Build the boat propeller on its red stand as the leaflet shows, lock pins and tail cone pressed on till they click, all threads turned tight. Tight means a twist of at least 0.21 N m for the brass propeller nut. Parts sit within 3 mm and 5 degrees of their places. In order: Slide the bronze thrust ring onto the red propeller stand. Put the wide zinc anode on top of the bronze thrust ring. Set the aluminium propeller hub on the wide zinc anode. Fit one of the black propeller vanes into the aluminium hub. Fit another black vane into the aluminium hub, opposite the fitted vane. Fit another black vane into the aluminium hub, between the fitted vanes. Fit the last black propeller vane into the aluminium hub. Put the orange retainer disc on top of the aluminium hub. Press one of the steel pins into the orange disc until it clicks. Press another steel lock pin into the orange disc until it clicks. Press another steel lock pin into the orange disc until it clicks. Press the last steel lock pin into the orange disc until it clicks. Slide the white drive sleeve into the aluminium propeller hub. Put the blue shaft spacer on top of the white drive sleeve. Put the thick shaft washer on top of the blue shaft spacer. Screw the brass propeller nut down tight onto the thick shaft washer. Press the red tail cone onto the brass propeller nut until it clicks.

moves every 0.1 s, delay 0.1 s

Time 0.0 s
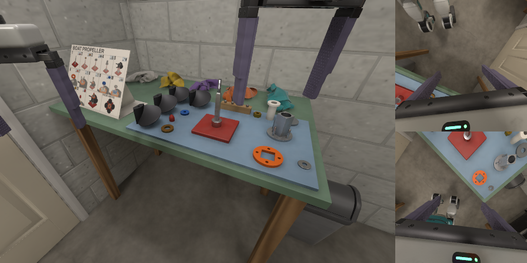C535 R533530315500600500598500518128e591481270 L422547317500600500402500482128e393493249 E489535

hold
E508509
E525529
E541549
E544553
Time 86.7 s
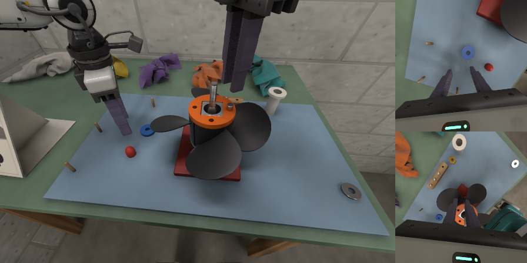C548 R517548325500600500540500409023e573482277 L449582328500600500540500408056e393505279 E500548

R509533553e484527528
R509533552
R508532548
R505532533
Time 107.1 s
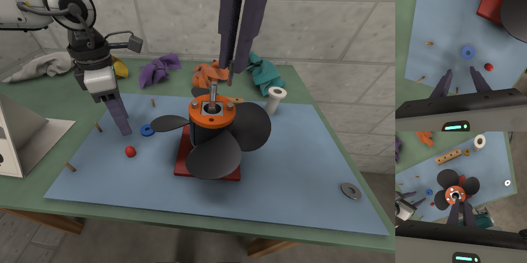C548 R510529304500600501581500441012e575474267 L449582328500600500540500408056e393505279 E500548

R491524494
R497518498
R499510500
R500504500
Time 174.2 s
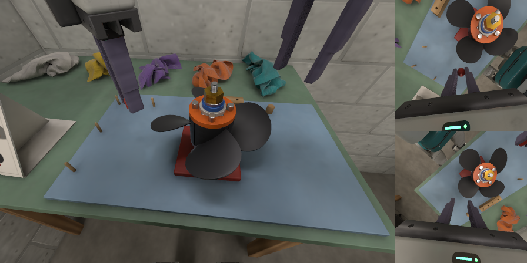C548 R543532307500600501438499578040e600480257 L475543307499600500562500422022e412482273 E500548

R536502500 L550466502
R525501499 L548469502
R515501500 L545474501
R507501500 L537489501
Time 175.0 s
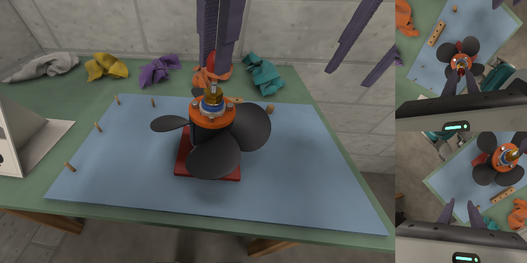C548 R559534307500600500437500578040e608484254 L506531308499600499563500422022e440479276 E500548

hold
hold
hold
hold
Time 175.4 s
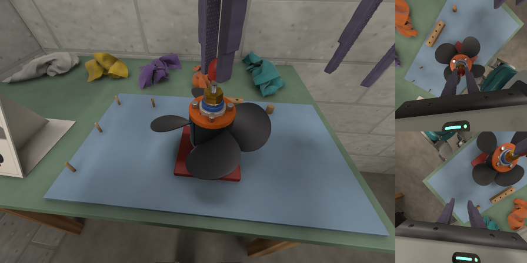C548 R559534307500600500438500578040e608484254 L506533308500600499563499422023e439479276 E500548

L500501500
hold
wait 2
L500502500501500500500
L500504500
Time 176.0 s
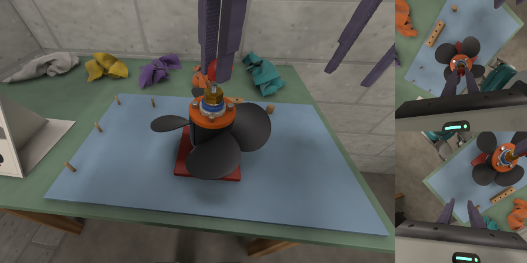C548 R559534307500600500438500578040e608484254 L506533308500600499563499422023e439479276 E500548

L500506500
L500507500
L500507500
L500506500
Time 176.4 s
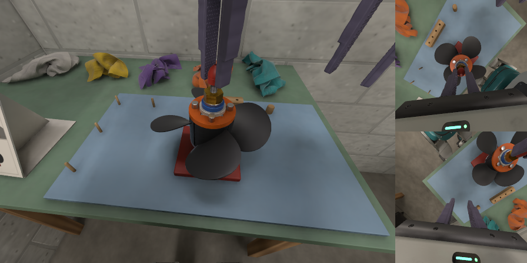C548 R559534307500600500438500578040e608484254 L506536308500600500563500422023e438479277 E500548

L500506500
L500507500
L500507500
L500507500
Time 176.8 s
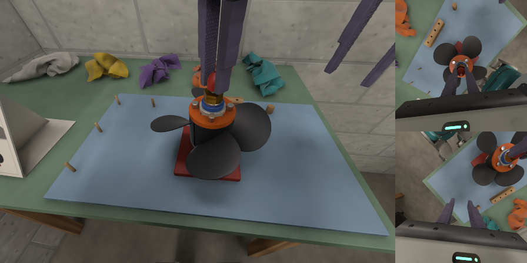C548 R559534307500600500438500578040e608484254 L506538308500600500563500422023e438480277 E500548

hold
L500506500
L500502500
L500499500
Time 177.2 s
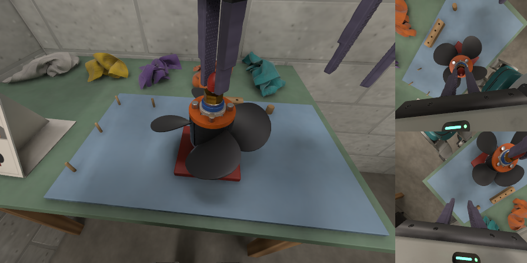C548 R559534307500600500438500578040e608484254 L506539308500600501563500422023e438480277 E500548

L500498500
hold
hold
hold
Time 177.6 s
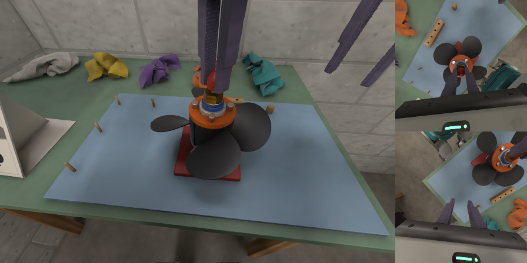C548 R559533307500600500438500578040e608484254 L506538308500600500563500422023e438480277 E500548

L500497500
L500494500
L500494500
L500496500
L500501500
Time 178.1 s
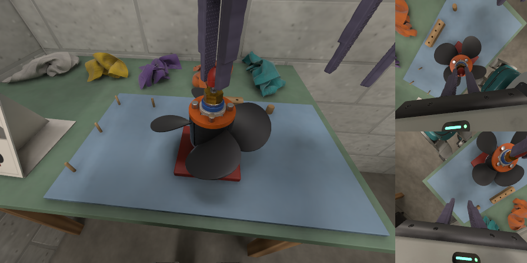C548 R559533307500600500438500578040e608484254 L506536308500600500563500422023e438479277 E500548

L500505500
L500507500
L500508500
L500508500
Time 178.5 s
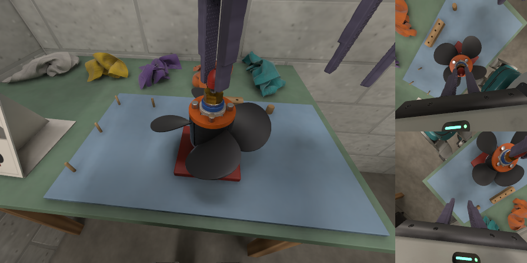C548 R559534307500600500438500578040e608484254 L506538308500600500563500422023e438480277 E500548

L500507500
L500509500499500501500
L500511500
L500511500
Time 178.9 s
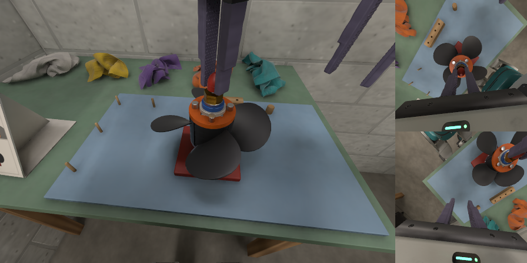C548 R559534307500600500438500578040e608484254 L506539308500600500563500422023e438480278 E500548

hold
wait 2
L500506500
L500503500499501500500
L500500500
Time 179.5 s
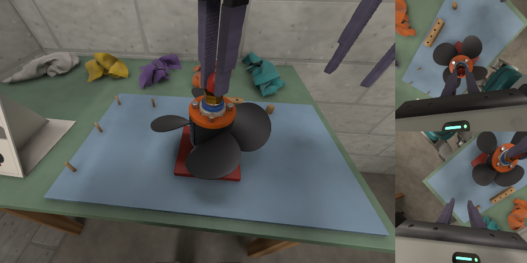C548 R559534307500600500438500578040e608484254 L506540308500600500563500422022e438480278 E500548

L500497500
L500497500499500500500
hold
hold
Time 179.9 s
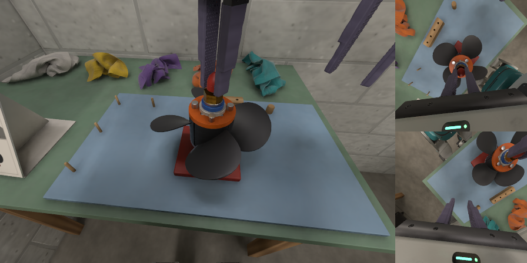C548 R559533307500600500438500578040e608484254 L506539308500600499562500422022e438480278 E500548

L500500500500500500500
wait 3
L500500500500500500511
hold
hold
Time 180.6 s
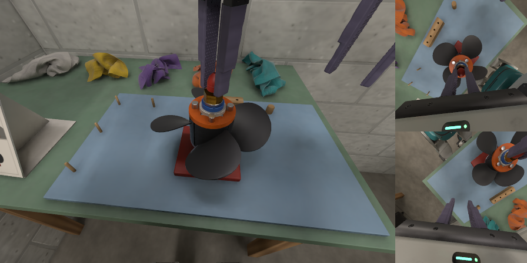C548 R559533307500600500438500578040e608484254 L506539308500600500563500422022e438480278 E500548

hold
hold
hold
L500495500
L500484500
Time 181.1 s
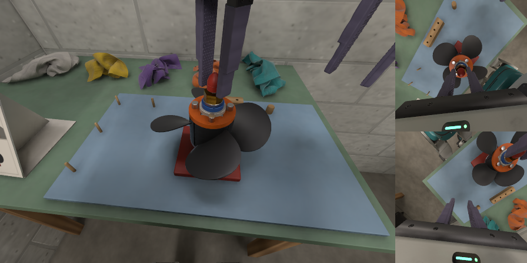C548 R559534307500600500438500578040e608484254 L506539308500600499563500422033e438480278 E500548

L497472500
L487462502
L474466505
L457487509
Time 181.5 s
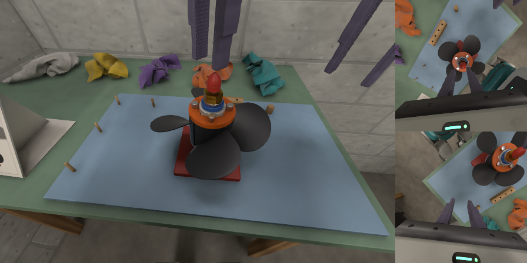C548 R559534307500600500438500578040e608484254 L502526309500600500562500422033e438478276 E500548

L445506511e453504497
L441513512e450507495
L442513511500500500500e453510494
L444513511e457513493
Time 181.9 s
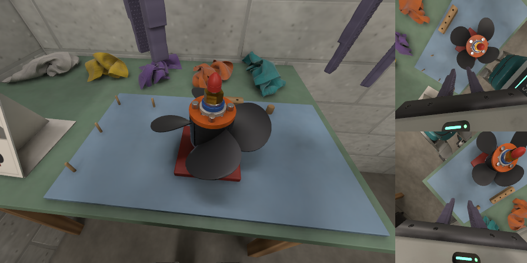C548 R559534307500600500438500578040e608484254 L479528314500600500562500422033e421479274 E500548

L449512510
L458510508
L470507506
L482504504
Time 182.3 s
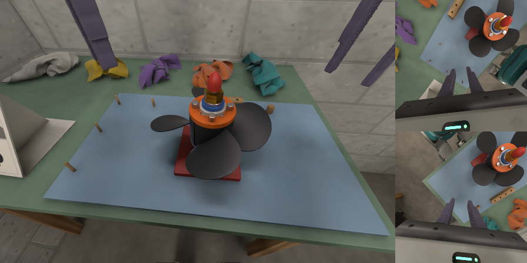C548 R559533307500600500438500578040e608484254 L458532318501600500562499422033e404485271 E500548

L491502502
L497501500
hold
L500500500
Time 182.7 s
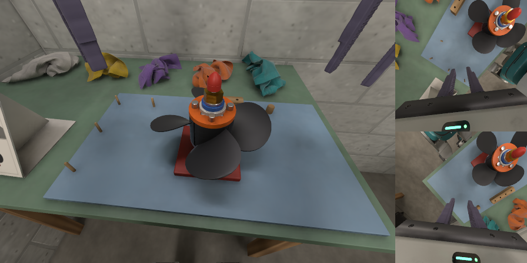C548 R559533307500600500438500578040e608484254 L454533318500600500562500422033e401487271 E500548

hold
hold
hold
hold
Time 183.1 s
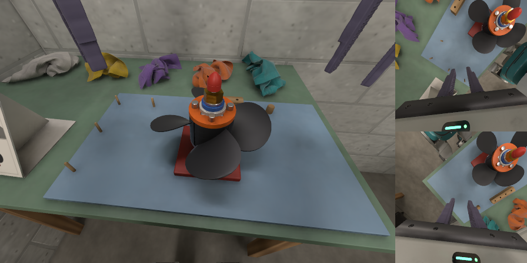C548 R559533307500600500438500578040e608484254 L454533318500600500562500422033e401487271 E500548

hold
hold
hold
hold
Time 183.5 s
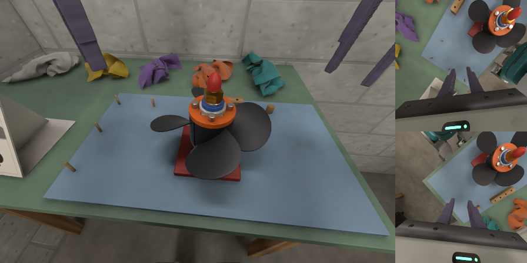C548 R559533307500600500438500578040e608484254 L454533318500600500562500422033e401487271 E500548

done
